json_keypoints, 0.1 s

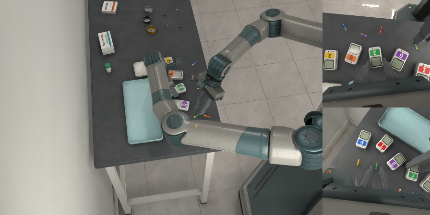R 539 175 43, 9 30 -95, 96 -29 0, 24. L 706 160 15, -13 -27 -96, -90 43 0, 44. Camera 39 890 1428, 39 -37 -84, -75 -66 -5
{"right": {"points": [528.3, 139.7, 156.8, 518.2, 181.4, 42.6, 560.3, 168.8, 42.8]}, "left": {"points": [721.1, 191.6, 129.6, 676.9, 173.2, 15.0, 734.8, 145.8, 15.0]}}

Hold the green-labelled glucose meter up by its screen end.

{"right": {"points": [529.1, 139.5, 156.5, 519.1, 181.2, 42.3, 561.1, 168.6, 42.4]}, "left": {"points": [720.3, 195.9, 150.1, 680.4, 175.4, 35.5, 729.3, 152.3, 35.4]}}
